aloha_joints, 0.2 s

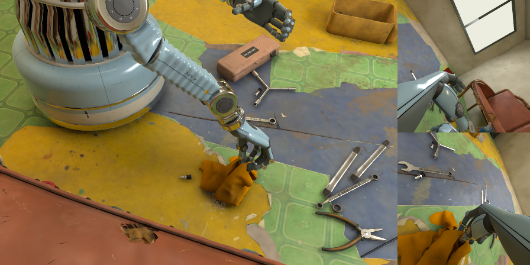R joints 48 27 -40 44 19 -20 -6, 578 -223 90, -15 -48 -87, 76 50 -40, 0, tips 15 85 124, 25 96 126, 6 97 127, -11 92 122, -28 95 107. L joints 30 34 -41 73 10 44 113, 528 21 379, -13 -98 17, -99 14 4, 108, tips 16 -23 126, 25 -155 127, 7 -155 127, -11 -156 122, -28 -156 103. Torso joints 23. Camera 602 -731 836, -18 59 -78, 95 31 1
[0.526, 0.598, -0.710, 1.272, 0.168, 0.774, 1.969, 1.00, 0.016, -0.023, 0.126, 0.025, -0.155, 0.127, 0.007, -0.155, 0.127, -0.011, -0.156, 0.122, -0.028, -0.156, 0.103, 0.829, 0.466, -0.692, 0.762, 0.337, -0.349, -0.102, 0.00, 0.015, 0.085, 0.124, 0.025, 0.096, 0.126, 0.006, 0.097, 0.127, -0.011, 0.092, 0.122, -0.028, 0.095, 0.107, 0.023]

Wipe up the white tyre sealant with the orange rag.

[0.525, 0.598, -0.710, 1.273, 0.169, 0.773, 1.968, 1.00, 0.016, -0.023, 0.126, 0.025, -0.155, 0.127, 0.007, -0.155, 0.127, -0.011, -0.156, 0.122, -0.028, -0.156, 0.103, 0.813, 0.565, -0.695, 1.037, 0.501, -0.596, -0.089, 0.00, 0.018, 0.099, 0.118, 0.023, 0.086, 0.123, 0.006, 0.091, 0.125, -0.011, 0.092, 0.122, -0.028, 0.096, 0.106, 0.023]
